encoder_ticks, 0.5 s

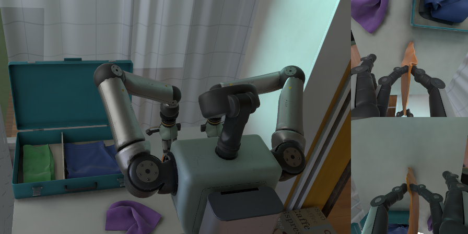R joints 120 28 -123 116 -70 10 -8, 490 -181 241, 8 -14 -99, -100 -2 -8, 0, tips 0 -11 143, 23 77 145, 0 5 143, -23 89 140. L joints 119 16 -120 111 -55 14 4, 488 32 246, 8 -8 -99, 100 1 8, 0, tips 0 10 145, 23 -78 145, 0 -7 148, -23 -87 142. Torso joints 786. Base. Camera -670 447 1320, 76 -28 -59, -26 -96 13
3409,2365,645,3365,1248,2160,1954,0,0,-11,143,23,77,145,0,5,143,-23,89,140,3407,2231,679,3312,1418,2205,2096,0,0,10,145,23,-78,145,0,-7,148,-23,-87,142,786,0,0,2048

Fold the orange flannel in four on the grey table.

3372,2376,638,3426,1264,2102,2006,0,0,10,131,23,78,145,0,-23,124,-23,89,140,3370,2226,674,3363,1425,2146,2138,0,0,-20,127,23,-78,145,0,35,116,-23,-89,139,786,0,0,2048
